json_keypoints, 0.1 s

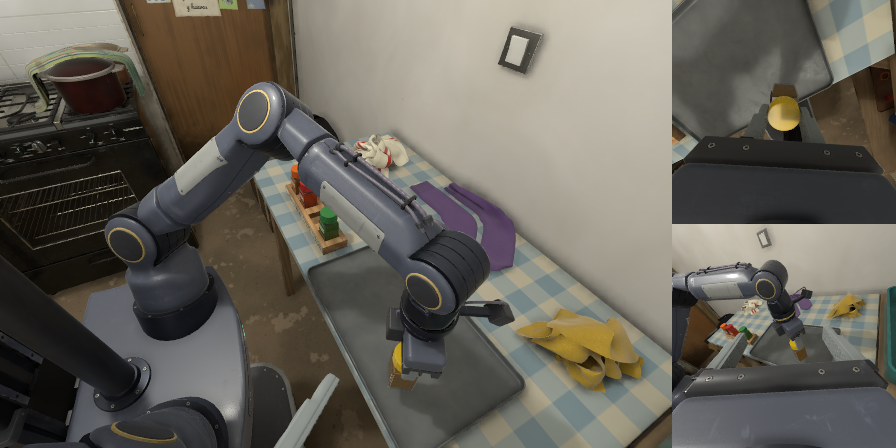R 319 -267 1166, 71 64 -28, 60 -76 -24, 110. L 439 -151 971, 1 1 -100, -45 -89 -1, 43. Base. Camera 264 -300 1453, 23 67 -70, 95 -32 1
{"right": {"points": [233.6, -343.9, 1199.7, 280.3, -216.8, 1182.2, 357.9, -316.2, 1150.6]}, "left": {"points": [437.7, -152.1, 1091.0, 424.8, -179.2, 970.7, 453.1, -122.8, 971.4]}, "base": [0.0, 0.0, 0.000]}

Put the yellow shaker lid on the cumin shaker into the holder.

{"right": {"points": [233.7, -343.2, 1199.5, 280.4, -216.2, 1181.8, 358.0, -315.7, 1150.5]}, "left": {"points": [434.2, -96.0, 1136.3, 431.4, -119.0, 1015.6, 441.7, -66.6, 1017.2]}, "base": [-0.2, 0.0, 0.000]}
